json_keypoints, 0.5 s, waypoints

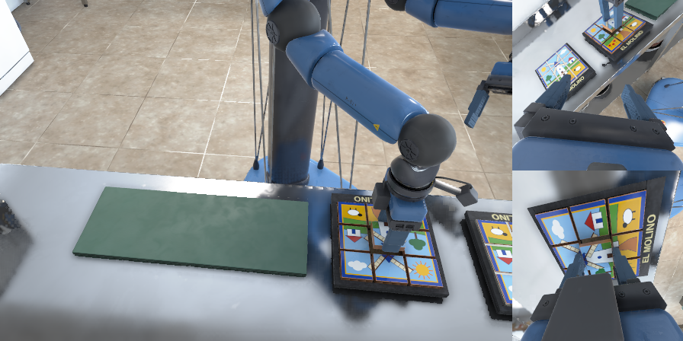R 566 -58 55, 0 0 -100, -93 36 0, 54. L 452 212 154, 50 -57 -66, -87 -33 -37, 94. Base. Camera 890 -389 642, -67 17 -73, 26 97 -1
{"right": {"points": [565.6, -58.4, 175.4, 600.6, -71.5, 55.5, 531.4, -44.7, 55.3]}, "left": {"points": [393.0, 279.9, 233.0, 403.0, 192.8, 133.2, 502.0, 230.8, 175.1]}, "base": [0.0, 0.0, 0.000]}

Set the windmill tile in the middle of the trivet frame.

{"right": {"points": [566.6, -58.2, 164.9, 598.0, -69.9, 45.0, 536.1, -46.0, 44.8]}, "left": {"points": [392.9, 279.9, 233.0, 402.9, 192.7, 133.3, 501.9, 230.8, 175.2]}}
